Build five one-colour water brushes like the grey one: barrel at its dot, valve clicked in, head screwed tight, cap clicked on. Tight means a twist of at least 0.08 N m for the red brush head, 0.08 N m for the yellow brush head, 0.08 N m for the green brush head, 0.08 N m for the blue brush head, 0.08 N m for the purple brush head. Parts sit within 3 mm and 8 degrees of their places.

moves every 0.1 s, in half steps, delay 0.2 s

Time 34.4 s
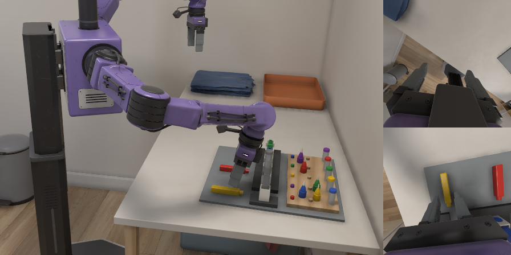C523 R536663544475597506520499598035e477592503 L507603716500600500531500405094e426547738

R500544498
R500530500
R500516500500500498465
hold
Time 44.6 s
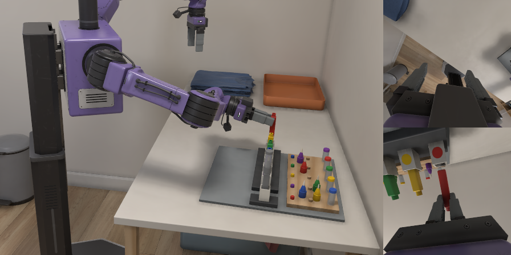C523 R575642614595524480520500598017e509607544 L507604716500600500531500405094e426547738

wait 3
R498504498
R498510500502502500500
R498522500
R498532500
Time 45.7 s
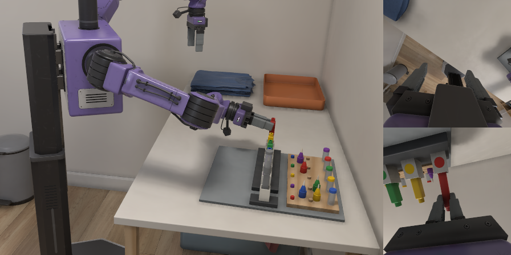C523 R575647614595524479521499598017e509609546 L507603716500600500531500405094e426547738

R500516500
hold
hold
R500502500500500502500
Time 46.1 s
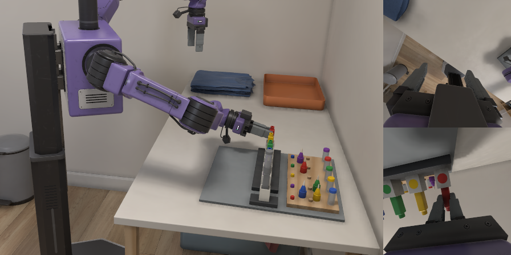C523 R575654614595524479521499598017e508613547 L507603716500600500531500405094e426547738

hold
R500502500500500502515
hold
hold
hold
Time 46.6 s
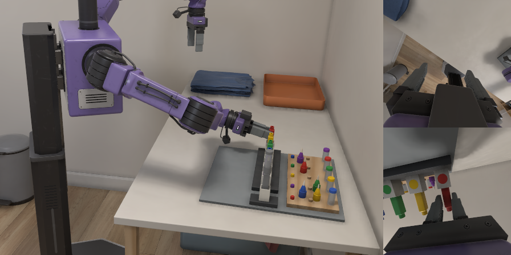C523 R575654614595524480521500598032e508613547 L507603716500600500531500405094e426547738

R498498500
R492492500506502502500
R486484502516506504500
R478476505540514509500
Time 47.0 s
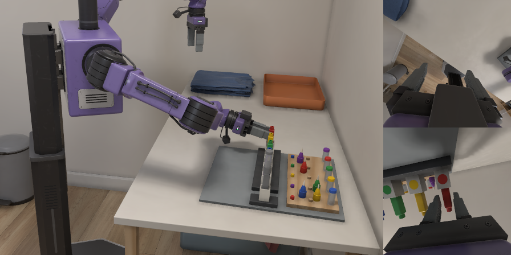C523 R575654614595525480521499598032e508613547 L507603716500600500531500405094e426547738

R474474505562522514500e494504486
R476476505585534521500e489512482
R480482503595542523500e488518484
R486486502599550525500e490520492
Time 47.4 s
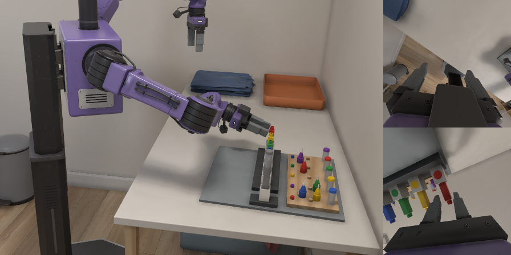C523 R571650615591535479530476592032e508612546 L507603716500600500531500405094e426547738

R488488502597556525500e490522496
R492486502593564527500e492522504
R492486502587570529500e494522512
R494486500581576530500e499518520
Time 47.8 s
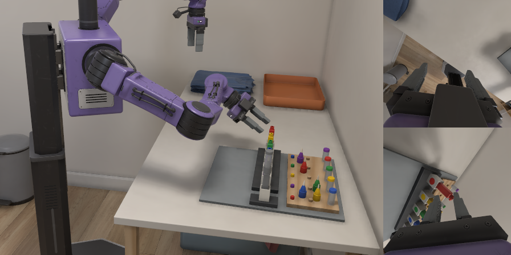C523 R569647615575563482563437544032e505617544 L507604716500600500531500405094e426547738

R494486500577580530500e501516526
R496484500571584532500e503512532
R496484500565588532500e511494528
R498484500557592534500e519472523
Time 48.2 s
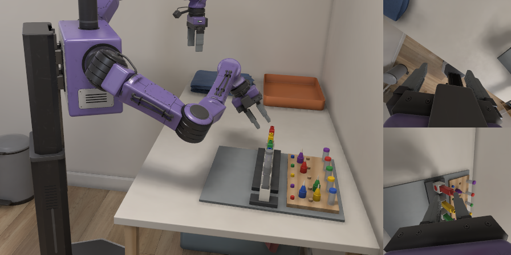C523 R568645615554583487580444478032e505620548 L507603716500600500531500405094e426547738

R500484500551596536500e523458519
R500484500543600539500e523452519
R502484500537602539500e523448519
R506484500529600537500e521452523
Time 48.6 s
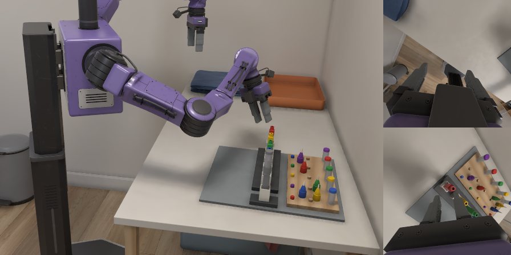C523 R567642615532595492564472429032e508616551 L507603716500600500531500405094e426547738

R510484500523592535500e517458526
R510488498515572530500e513468526
R510492496509548522500
R508496498504526510500
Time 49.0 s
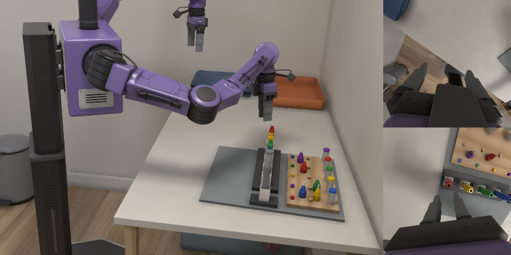C523 R568640615506600498516497401032e511608555 L507604716500600500531500405094e426547738

hold
R502500500500502500500
hold
hold
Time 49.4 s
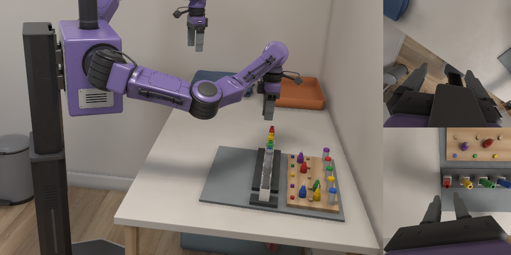C523 R570639615499600500499500400032e512605558 L507603716500600500531500405094e426547738

B501500499
B509500489
B523499471
R504502498 L506502498 B539498452
R510510496 B549497441
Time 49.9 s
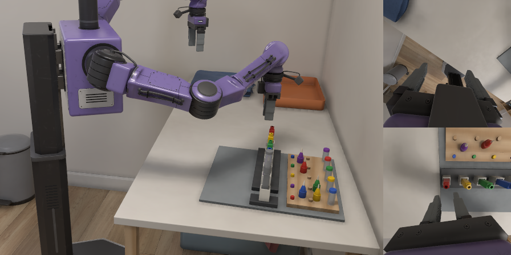C523 R571638613499600500498500400032e513605557 L509603715501600500530500405094e427547738

R512510494 B550498442
R504504496 B542498450
B527499467
R486490502
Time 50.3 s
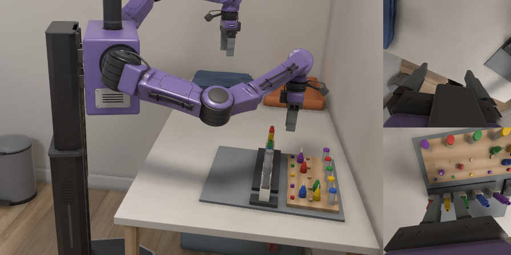C523 R588640592498600501483500401032e519605546 L543604702500600500515500401094e461547738

R486490504 L482492505
hold
R498496504 L496498504
hold
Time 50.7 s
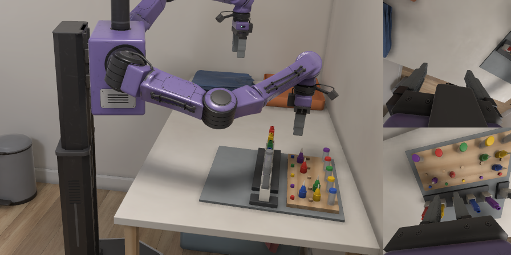C523 R589638586499600501479501402032e521605542 L548603698500600500511500401094e474547737

hold
hold
hold
hold
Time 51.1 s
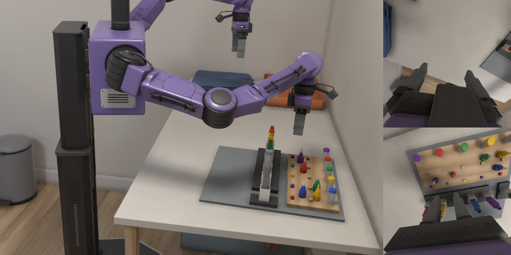C523 R590640586499600501479500402032e521605542 L550604698500600500511500401094e474547737

hold
hold
hold
R498510500500500500496
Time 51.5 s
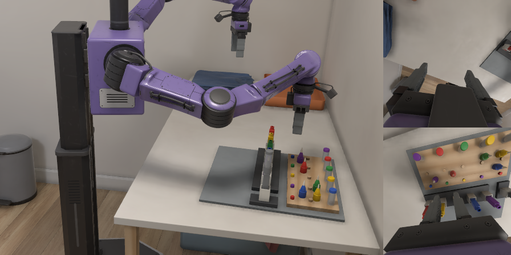C523 R590639586499600501479500402032e521605542 L549604698500600500511500401094e474547737

R498522500
R498548500
R502568500500500498500
R500586500
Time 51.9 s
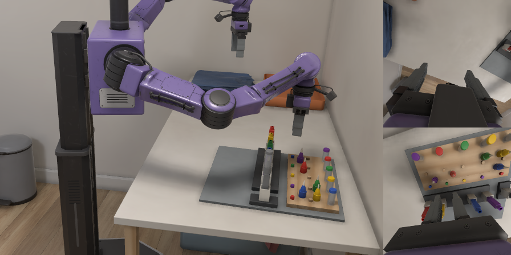C523 R589643586499600501479500402028e521607542 L549603698500600500511500401094e474547737

R500588500
R498574500
R500552500
R500526500
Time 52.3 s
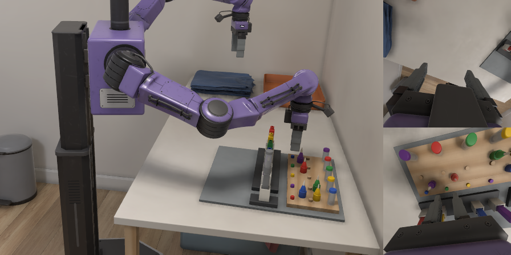C523 R589657586499600500479500402028e519615543 L549603698500600500511500401094e474547737

hold
hold
R500500498
hold
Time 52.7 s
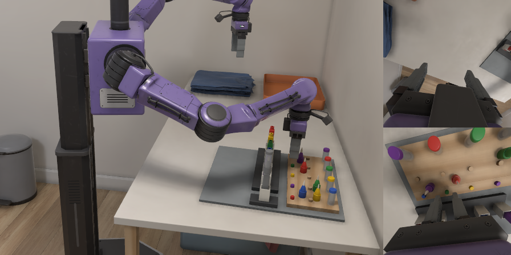C523 R589661586500600501479500402028e518616543 L549603698500600500511500401094e474547737

hold
R500500500
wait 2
R500520502
R502540504
R500552504
R502544502
